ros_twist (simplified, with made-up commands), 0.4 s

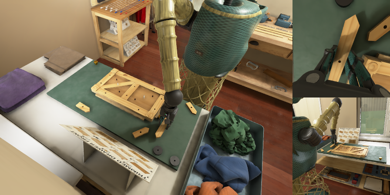R 674 136 66, 1 0 -100, 23 -97 0, 33. Base. Camera 1118 338 825, -50 -41 -76, -69 72 7

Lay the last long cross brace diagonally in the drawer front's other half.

twist: {linear: {x: -0.038, y: -0.158, z: 0.089}, angular: {x: 0.03, y: -0.03, z: 0.59}}
gripper: {position: 0.000}
cmd_vel: {linear: {x: 0.000, y: 0.000}, angular: {z: 0.000}}
